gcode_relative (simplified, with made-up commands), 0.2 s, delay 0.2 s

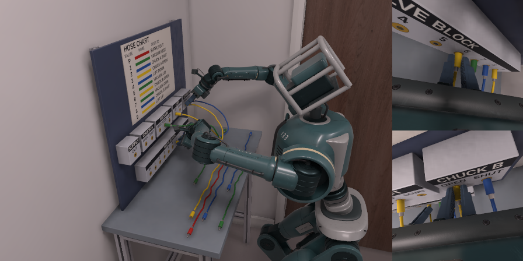R 612 -289 1051, 68 7 -73, 0 -100 -9, 12. L 606 -137 911, 69 -39 -62, -1 -85 52, 13. Base. Camera 69 1068 1618, 32 -84 -44, -94 -33 -5

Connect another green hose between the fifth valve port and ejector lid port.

T1 G91 G1 X0.0 Y0.0 Z0.0 A0.0 B0.0 C0.0 S22.5
T2 G91 G1 X0.1 Y-0.1 Z-0.4 A0.1 B-0.1 C0.1 S22.5
